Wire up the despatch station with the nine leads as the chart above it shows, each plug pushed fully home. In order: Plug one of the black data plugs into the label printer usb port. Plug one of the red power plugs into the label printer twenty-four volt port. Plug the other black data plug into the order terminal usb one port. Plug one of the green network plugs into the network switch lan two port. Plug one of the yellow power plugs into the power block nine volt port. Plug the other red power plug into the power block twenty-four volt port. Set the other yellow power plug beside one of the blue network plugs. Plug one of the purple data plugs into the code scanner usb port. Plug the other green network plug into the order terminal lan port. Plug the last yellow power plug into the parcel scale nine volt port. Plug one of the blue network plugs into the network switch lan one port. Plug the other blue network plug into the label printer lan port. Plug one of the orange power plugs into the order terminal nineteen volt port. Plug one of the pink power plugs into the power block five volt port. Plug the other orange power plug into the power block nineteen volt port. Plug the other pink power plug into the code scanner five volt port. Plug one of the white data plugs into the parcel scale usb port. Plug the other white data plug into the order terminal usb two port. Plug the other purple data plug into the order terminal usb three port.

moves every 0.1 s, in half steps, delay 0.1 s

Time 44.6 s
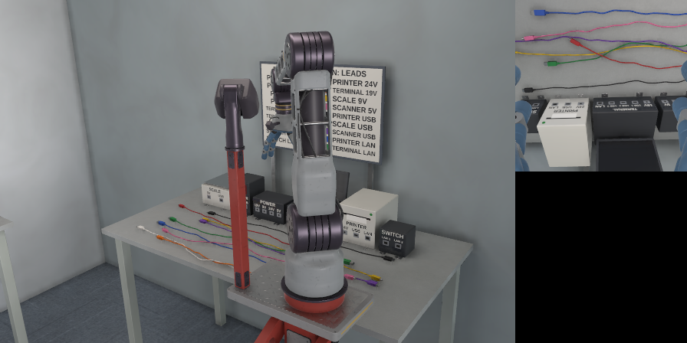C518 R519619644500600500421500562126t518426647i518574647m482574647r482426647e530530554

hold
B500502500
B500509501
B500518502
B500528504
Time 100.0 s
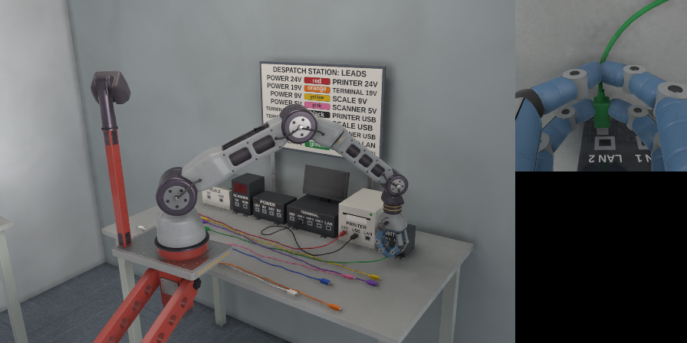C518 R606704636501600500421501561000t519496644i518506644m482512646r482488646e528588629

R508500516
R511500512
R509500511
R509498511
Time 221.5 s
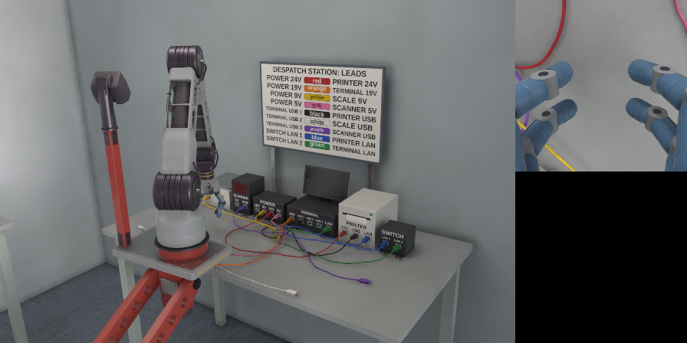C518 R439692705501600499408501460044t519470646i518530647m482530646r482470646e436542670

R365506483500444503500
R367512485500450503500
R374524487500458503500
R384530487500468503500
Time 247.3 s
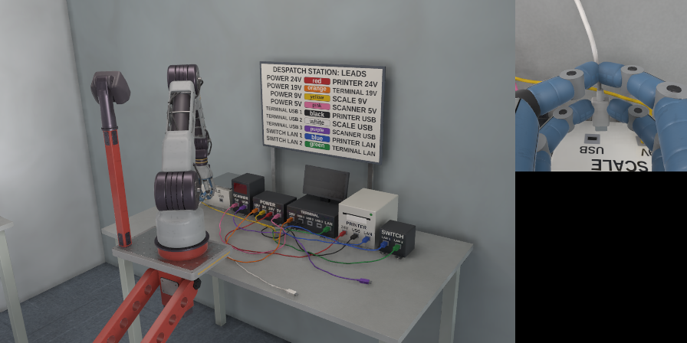C518 R438697758499600500418500558000t519493644i518504643m482512646r482486645e436564697

R520540524t500495501i500506502m500496499r500504499
R509522511501500498500
Rt500502499i500499499m500490496r500510497
Rt500512495i500485492m500479490r500522490
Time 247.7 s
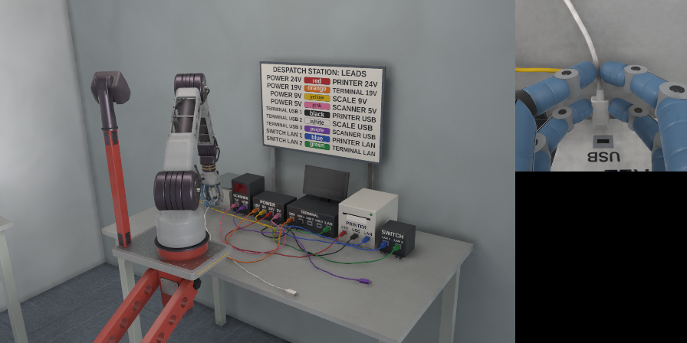C518 R442704763500600500420500561004t519489645i518509645m482514647r482484646e437569701

Rt500519491i500474485m500469482r500532483
Rt500515492i500478487
Rt500507496i500488494m500478490r500522490
R502500504t500500499i500498499m500488495r500512495
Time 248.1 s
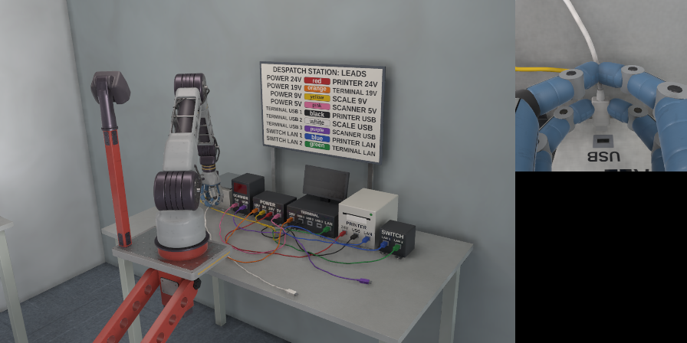C518 R442704763500600500420500561000t519494643i518504642m482513646r482486646e437569701

R508500513500500503500t500494502i500506503m500496499r500504499
R512502518i500507503r500504499
R512502518t500499500i500501500m500492497r500508497
R510500517t500510495i500486493m500479491r500520491
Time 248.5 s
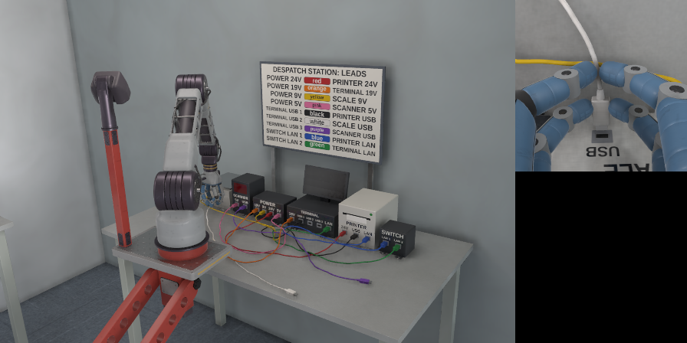C518 R443704765499600500420499560003t519489645i518508645m482514646r482485646e439570702

R511498515t500519490i500475485m500469483r500531483
R510498514m500469482r500531483
R511500515502500501500t500509496i500487493m500477488r500524489
R511500515t500503499i500496498m500486494r500515494
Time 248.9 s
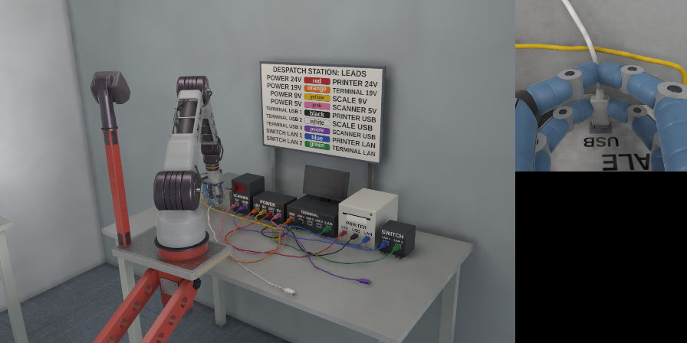C518 R445704767498600500420499560000t519493643i518503642m482512646r482485646e440572704

R510500514t500508496i500489494m500479490r500522490
Rt500515492i500479488m500470483r500531483
hold
Rt500515492
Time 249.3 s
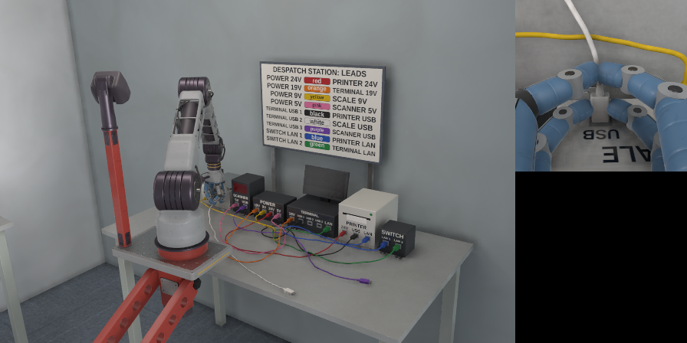C518 R446704769498600500420498560000t519493643i518503642m482512646r482486646e440572704

Rt500516492i500478487m500469482r500532483
R504500505t500517491i500477486m500468481r500533482
Rt500517491i500476485r500533481
R504500508t500517491
R506500509
Rt499518490m500467481
Rr500533481
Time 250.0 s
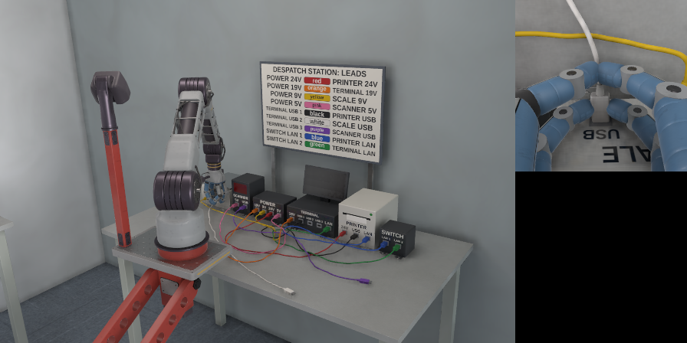C518 R446704769498600500420498560000t518494644i518504643m482512646r482486646e441573704

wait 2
R504500508
R504500505t500513493i500482490m500473486r500528486
R502500504t500500499i500498498m500489495r500512495
R500500503t500490502i500512503m500504500r500498500
Rt500488503i500515504m500507501r500495501
Rm500507501r500495501
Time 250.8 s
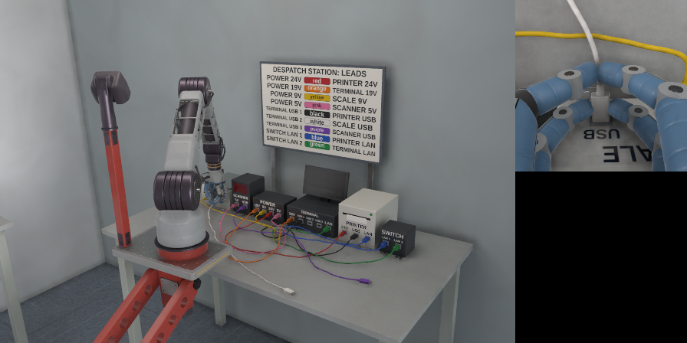C518 R446704769498600500420498561005t518488645i518509644m482515646r482484646e441573704

Rm500504501
Rm500501500r500499500
R498496499t500498500i500502500m500501500r500499500
R496480495t500495500i500505500m500504500r500496500
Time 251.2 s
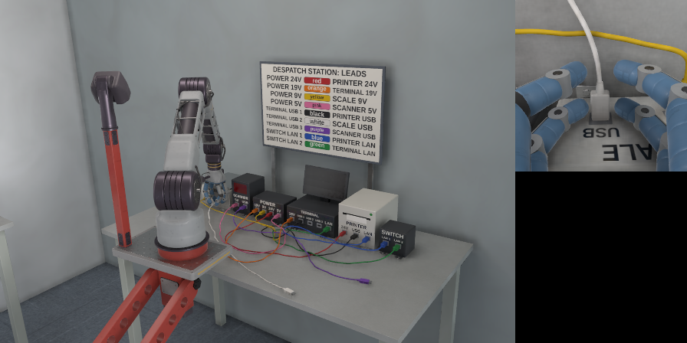C518 R446704769498600501420498560022t518481647i518519647m482519647r482480647e441572704

R492464487t500492500i500508500m500508500r500492500
R479450456500502500500t500491500i500510500m500509500r500491500
R474448426500508500500
R505462399500520500500
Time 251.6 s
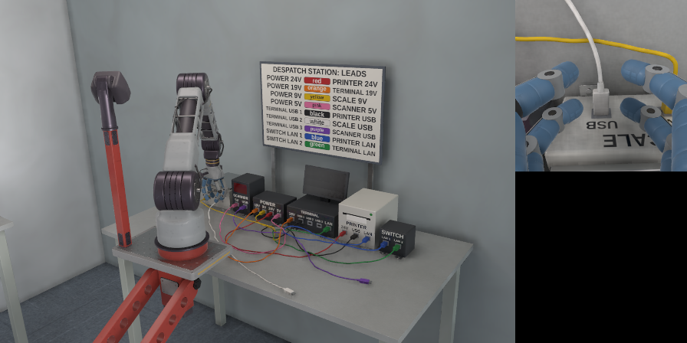C518 R443696763498600501421498561040t518472647i518528647m482528647r482472647e438562696

R548486387498534499500
R573496382498542499500
R577500383498544499500
R580500383498544499500
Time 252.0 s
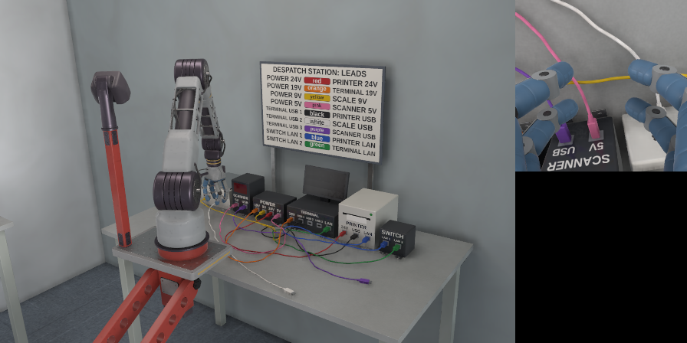C518 R453692740499600501439498579044t518470647i518530647m482530647r482470647e445552683

R579500384498544499500
R579500384498544499500
R579500384497542500500
R580500383498542499500
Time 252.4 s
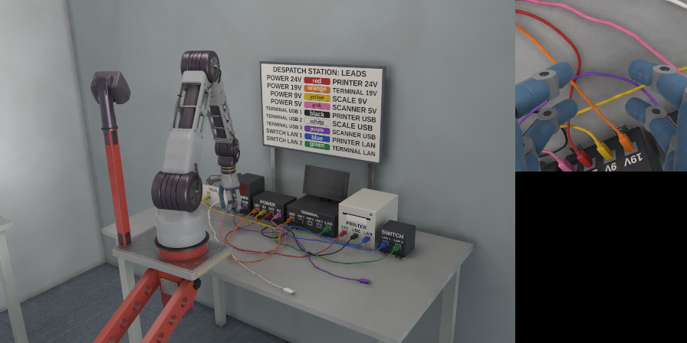C518 R470692715499600501467499594044t518470647i518530647m482530647r482470647e455546671

R579500384498544499500
R579500384498544499500
R580500385498542499500
R580500383498540499500
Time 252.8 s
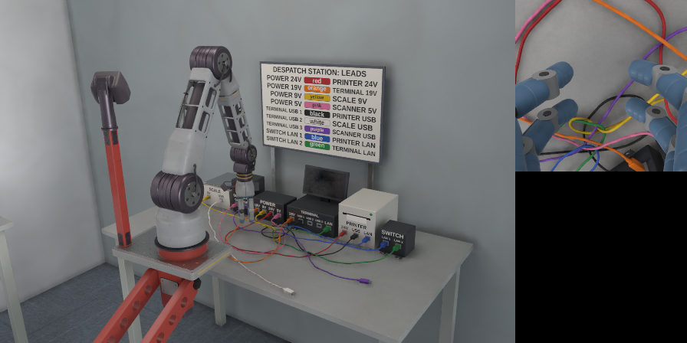C518 R486692690499600501498499600044t518470647i518530647m482530647r482470647e465542658

R579500384498540499500
R577500383498540499500
R577502383498538499500
R572500377498538499500
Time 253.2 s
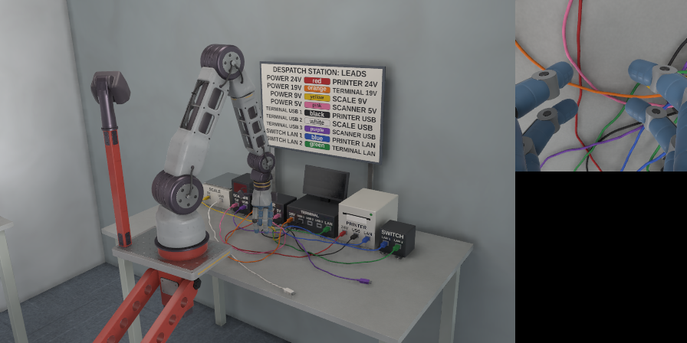C518 R502692665499600502527499596044t518470647i518530647m482530647r482470647e475541644

R564500374496538499500
R550500369496540499500
R538502366498540499500
R525506361498540499500
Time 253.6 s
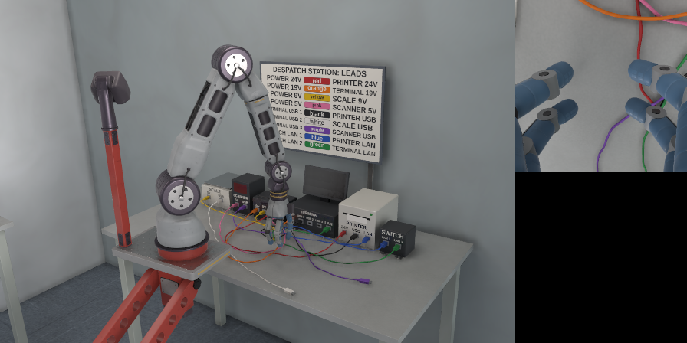C518 R514692638500600501554499584044t518470647i518530647m482530647r482470647e481541628

R513512363497538500500
R499522370497532500500
R488530382496526499500
R485530414496516499500
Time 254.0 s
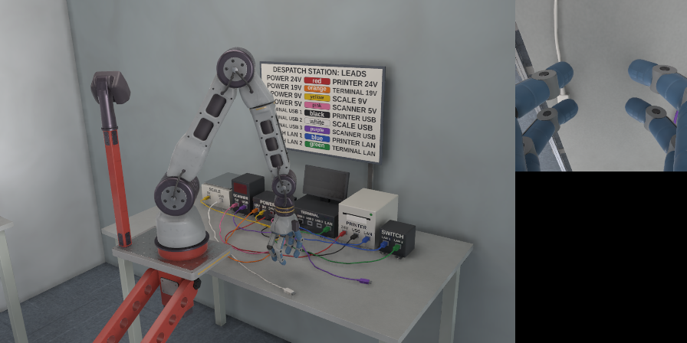C518 R515695610500600501574499568044t518470647i518530647m482530647r482470647e486544611

R487524445497510500500
R494512474
hold
hold
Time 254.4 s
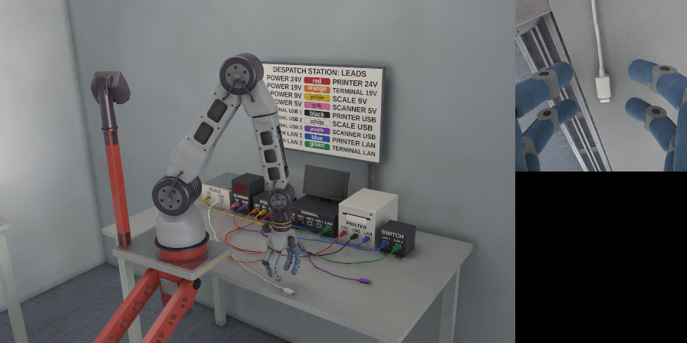C518 R512699600500600500578500563044t518470647i518530647m482530647r482470647e488545606

hold
hold
hold
R503500500
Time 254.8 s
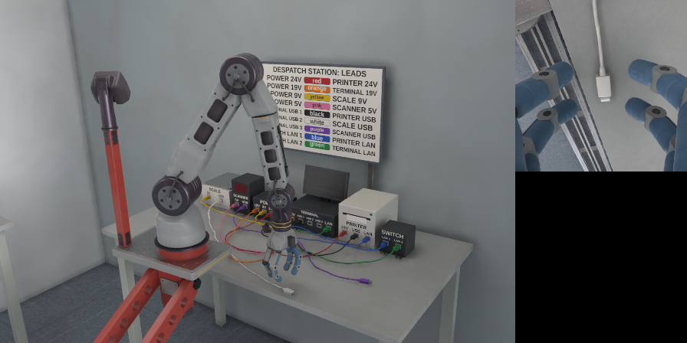C518 R513699600500600500578501563044t518470647i518530647m482530647r482470647e488545606

hold
hold
hold
R499516502501496498500t500504500i500496500m500496500r500504500
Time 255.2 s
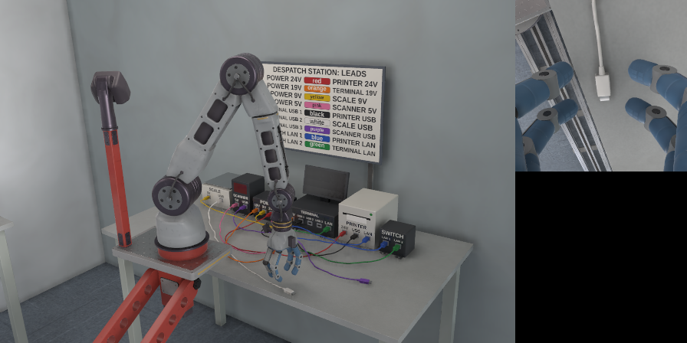C518 R513699600500600500578501563044t518470647i518530647m482530647r482470647e488546606

R499534502501490498500t500505500i500495500m500495500r500505500
R499548502500490500500t500505500i500495500m500495500r500505500
R499552502500492500500t500505500i500495500m500495500r500505500
R499544502t500502499i500496499m500496499r500504499
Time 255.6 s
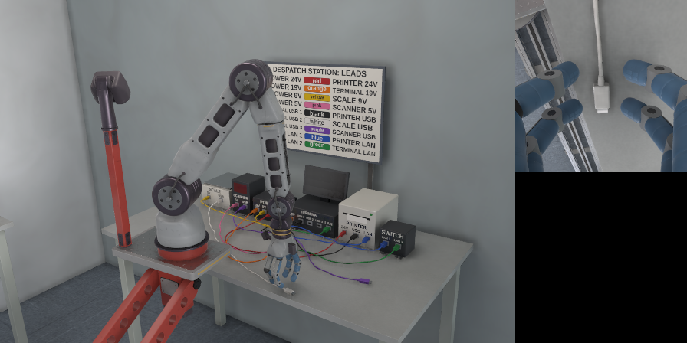C518 R513708600500600500574500568032t518476647i518525647m482524647r482476647e498552604

R500532500t500510497i500485495m500485495r500515495
Rt500502500i500498500m500498500r500502500
R500506500t500507498i500490497m500490497r500510497
Rt500496502i500505502m500506502r500494502
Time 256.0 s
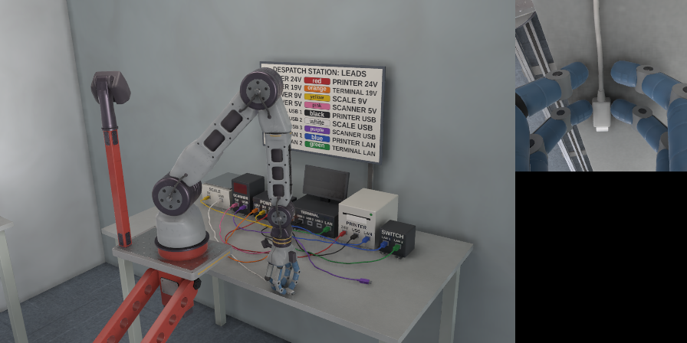C518 R513712600500600500573500568018t518482645i518516645m482516645r482484645e502556603

Rm500505502r500495502
Rt500497502i500503502m500505502r500495502
Rt500502501i500498501
R500504500t500504501i500497501
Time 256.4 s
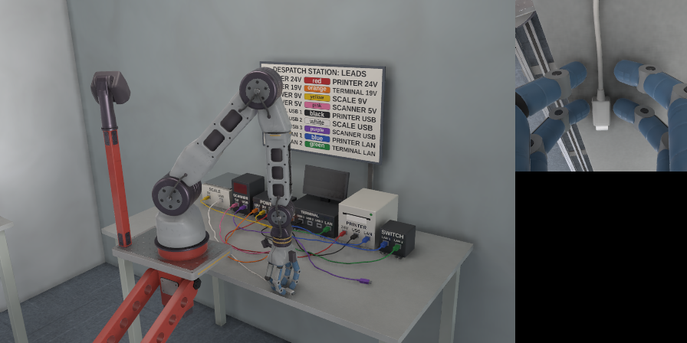C518 R513712600500600500573500568021t518481646i518518646m482519646r482481646e501556603

Rt500504500i500496500
Rt500505500i500495500
Rt500505500i500495500
Rt500505500i500496500
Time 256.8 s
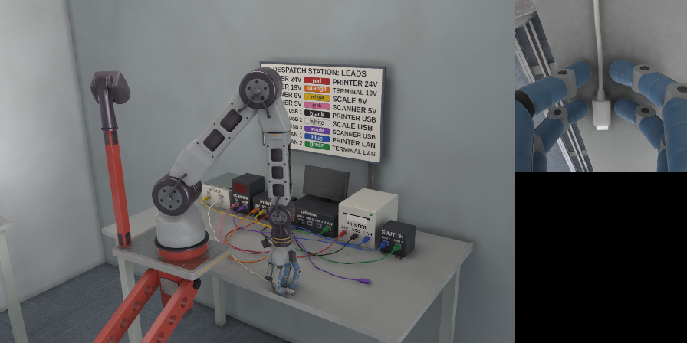C518 R513712600500600500573500568011t518487647i518513646m482520646r482480646e501555603

Rt500504498i500494498m500493498r500507498
Rt500512494i500483492m500480493r500520493
Rt500519490i500473485m500470486r500530486
Rt500517491i500476485m500472486r500528486
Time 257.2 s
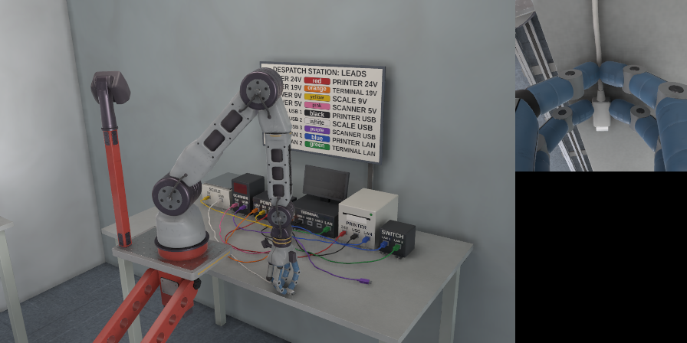C518 R513713600500600500573500568000t518494644i518504643m482513644r482486645e502556603

Ri500477486r500528486
Rt500516492m500473486
hold
Rt500516491
R500498500i500476486m500472486r500529486
R500484500
R500464503i500476485
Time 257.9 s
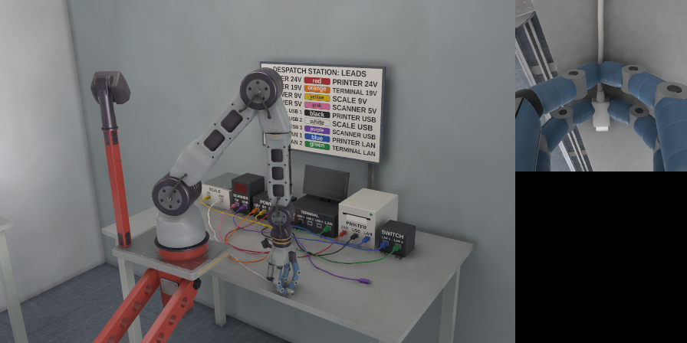C518 R513712600500600500573500568000t518495644i518505644m482513645r482486645e501555604

R503436510500494500500t500517491i500475485r500529485
R508422523500486500500
R511438557500466500500
R514468591502448501500m500471485
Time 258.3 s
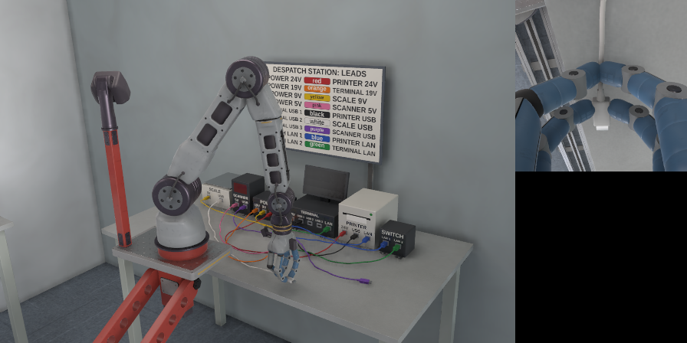C518 R514699604501600500568500573000t518495644i518505644m482513645r482486645e487544611

R516488609502438501500
R519492611502436501500t500517490
R521494613500436500500
R519494611501436498500
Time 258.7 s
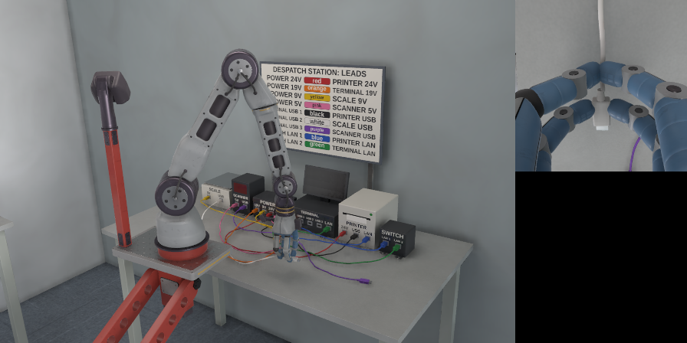C518 R518696626500600500530500595000t518495644i518505644m482513645r482486645e486544626

R521494610503436500500
R521494610502436501500
R521494610502436501500
R519494611502436501500
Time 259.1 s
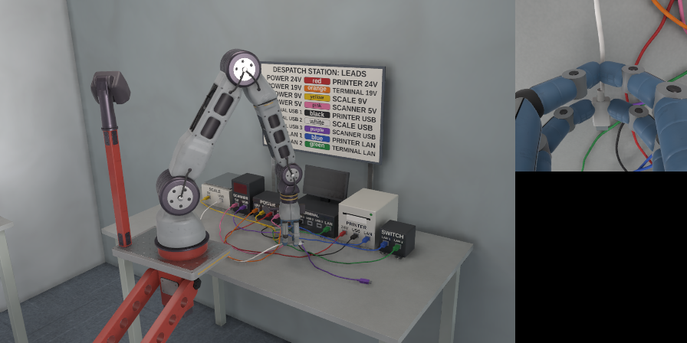C518 R522694650500600500483500599000t518495644i518505644m482513645r482486645e486545639

R521494610503436500500
R522496611503438500500
R523500609502440501500
R523508607502442501500
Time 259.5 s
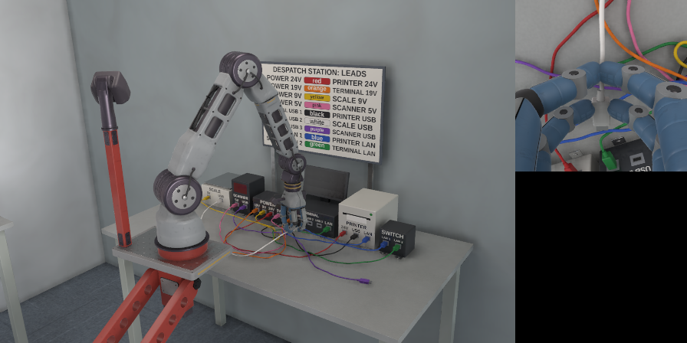C518 R527693673500600500441500581000t518495644i518505644m482513645r482486645e486549651

R524530588500458500500
R526548564501478498500
R523550541503492500500
R516538523
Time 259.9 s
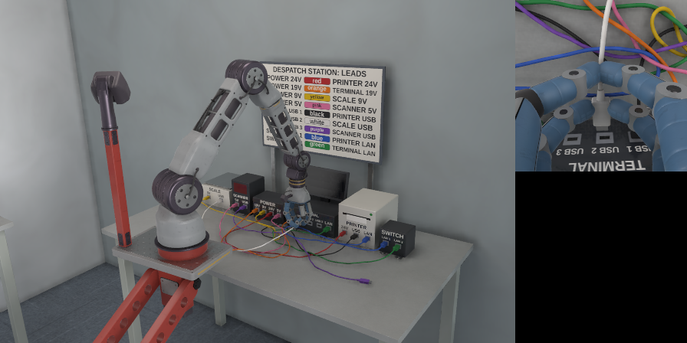C518 R532700690500600500422500563000t518495644i518505644m482513645r482486645e492558662

R509522511
hold
hold
hold
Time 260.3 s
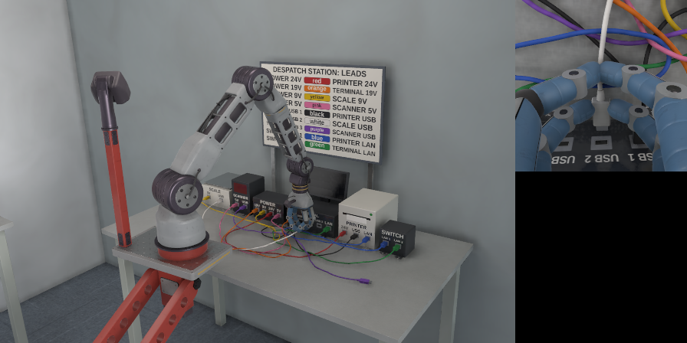C518 R533704692499600501422499563000t518495644i518505644m482513645r482486645e494561663

hold
hold
hold
R498500499
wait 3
R507498507498498499500
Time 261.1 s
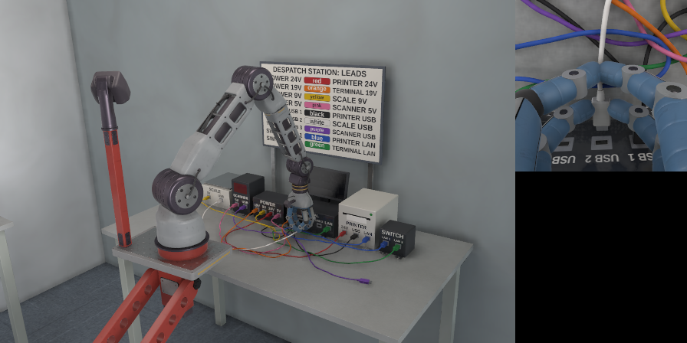C518 R533704692500600501422499563000t518495644i518505644m482513645r482486645e494560663

R514496512497498498500
R516496516
R514498515
R511500515
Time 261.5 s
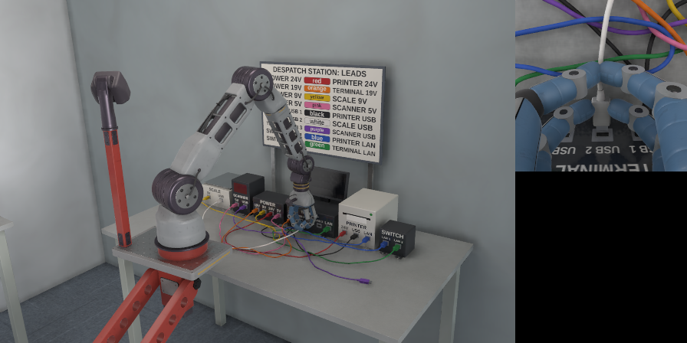C518 R536703694500600499422501562000t518495644i518505644m482513645r482486645e494561665

R510502514
R511500515
R513500516
R512498514
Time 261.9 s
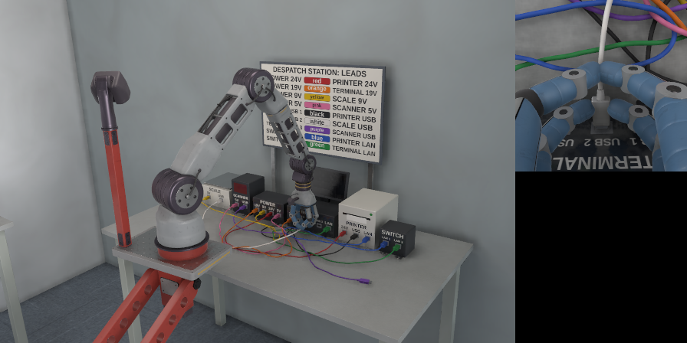C518 R537704696500600499422501562000t518495644i518505644m482513645r482486645e494563666

hold
hold
R507500507t500519489i500473483m500469483r500532483
R509500511m500469482r500532482
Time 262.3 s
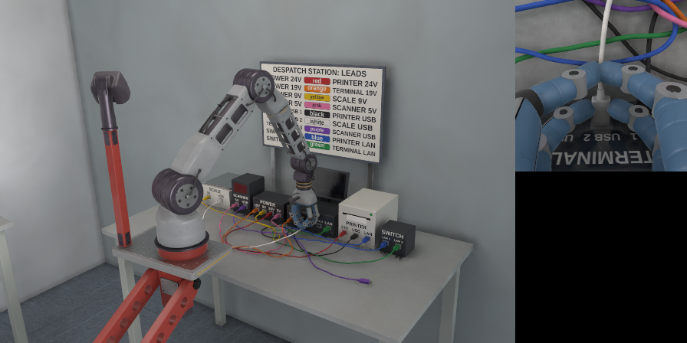C518 R538704697500600499422501562000t518495644i518505644m482513645r482486645e495563666

R511498512
R512498514
hold
Rm500468482
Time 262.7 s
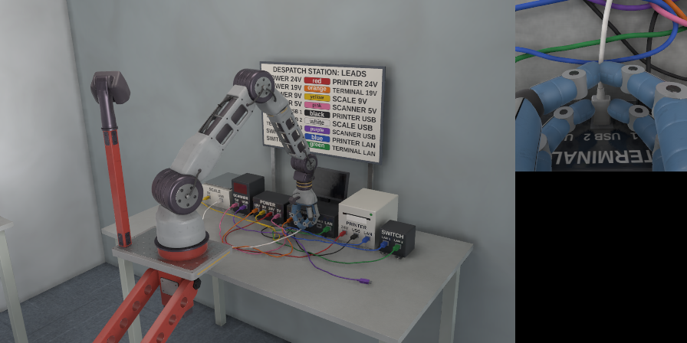C518 R538704697499600499422500562000t518495644i518505644m482513645r482486645e495563666

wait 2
R509498509t500516490i500476485m500471484r500529484
R505498506t500505496i500490494m500484493r500517493
R504498505t500491501i500508501m500500499r500501500
R503500502t500487502i500514503m500506501r500495501
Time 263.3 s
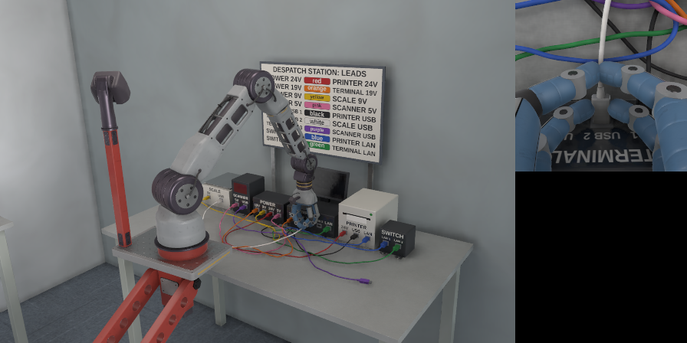C518 R538704697500600499422501562000t518492644i518505643m482514645r482486646e495563666

R502500501i500515503m500506501r500495501
Ri500509502m500505502r500495501
Rm500502501r500498501
hold
